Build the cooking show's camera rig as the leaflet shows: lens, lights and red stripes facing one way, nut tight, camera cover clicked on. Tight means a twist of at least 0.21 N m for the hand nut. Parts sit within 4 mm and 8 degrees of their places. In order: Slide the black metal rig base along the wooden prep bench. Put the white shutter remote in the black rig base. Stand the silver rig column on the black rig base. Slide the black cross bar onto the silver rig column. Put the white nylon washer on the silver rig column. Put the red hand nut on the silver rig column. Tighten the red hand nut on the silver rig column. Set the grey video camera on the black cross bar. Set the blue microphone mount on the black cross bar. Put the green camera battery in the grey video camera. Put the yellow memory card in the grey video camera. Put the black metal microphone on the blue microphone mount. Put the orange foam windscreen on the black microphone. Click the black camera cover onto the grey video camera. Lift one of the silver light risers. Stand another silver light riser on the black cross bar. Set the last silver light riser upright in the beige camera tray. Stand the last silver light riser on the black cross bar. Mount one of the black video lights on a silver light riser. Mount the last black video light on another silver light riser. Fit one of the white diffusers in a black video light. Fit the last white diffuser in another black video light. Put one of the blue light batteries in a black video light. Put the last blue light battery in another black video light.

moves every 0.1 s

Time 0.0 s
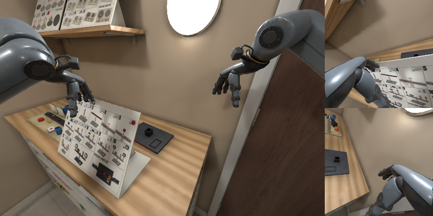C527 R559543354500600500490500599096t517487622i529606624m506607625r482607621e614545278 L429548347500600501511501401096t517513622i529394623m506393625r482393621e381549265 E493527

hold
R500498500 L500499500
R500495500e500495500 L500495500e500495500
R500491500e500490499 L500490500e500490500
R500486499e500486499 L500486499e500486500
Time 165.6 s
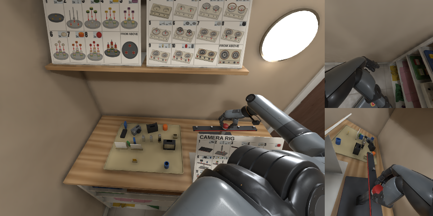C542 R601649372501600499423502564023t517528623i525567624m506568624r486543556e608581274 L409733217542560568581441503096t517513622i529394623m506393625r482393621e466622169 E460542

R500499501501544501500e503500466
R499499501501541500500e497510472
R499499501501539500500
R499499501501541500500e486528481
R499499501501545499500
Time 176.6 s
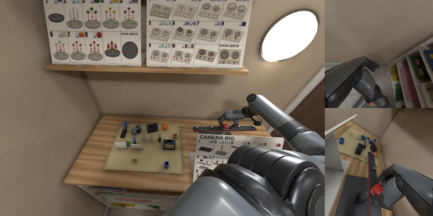C542 R601650372501600501409500541038t516520623i526574624m506574624r487541566e607582281 L409733217542560568581441502096t517513622i529394623m506393625r482393621e466622169 E460542

R499499500500442501500t500503500i500498500m500498500
R499499500499442500500i500500501m500500501
R500498500499445500500t501508499i500497500m500498500r500500499
R501497500499457500500t501500500i500501500m500501500r500500501
R501497499499471499500t501504499i500497499m500497499r500500499
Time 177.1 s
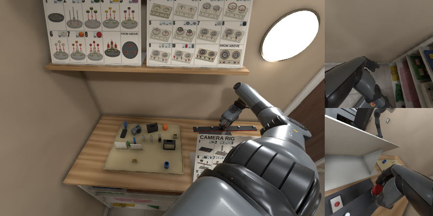C542 R601650371499600501413499451032t517524623i526572625m506573624r487541566e595580307 L409733217542560568581441503096t517513622i529394623m506393625r482393621e466622169 E460542

R501498499500485499500t500508498i500496499m500495499r500500497
Rt501514497i499493499m500493499r500500497
Rm500495499r500500497
Rt501509499i500496500m500495499r500500497
R499499500t500508498i500496499m500494498
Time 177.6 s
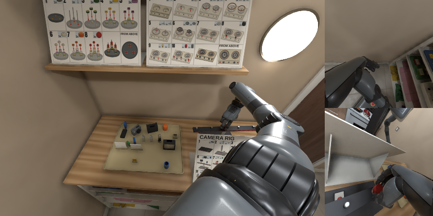C542 R602649371499600501424500435024t518529622i525568624m506570624r487541562e593580310 L409733217542560568581441503096t517513622i529394623m506393625r482393621e466622169 E460542

Rt500509498i500495499m500493498r500500497
Rr500500497
Rt501510498
Rr500501498
hold
hold
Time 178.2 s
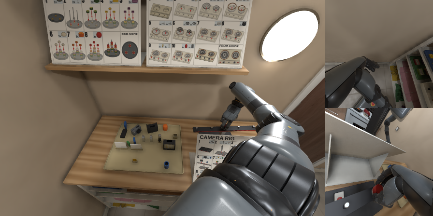C542 R602649372500600501424500435023t517529623i525567624m506569624r487541558e593580309 L409733217542560568581441503096t517513622i529394623m506393625r482393621e466622169 E460542

Rr500501499
R500499499
hold
hold
R498499500499512500500
R497499500499525500500
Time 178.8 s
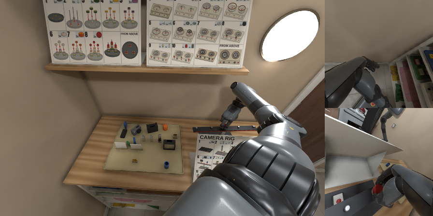C542 R601649371500600500416500446023t517528623i525567624m506569624r486542557e594580308 L409733217542560568581441503096t517513622i529394623m506393625r482393621e466622169 E460542

R497499499500538500500e520499472
R498499499500548500500
R499499500500553500500t500509498i500497500m500495499r500501499
R499499500500554500500t501511497
R499499501501554500500t501513496i500495499m500494498e519500445
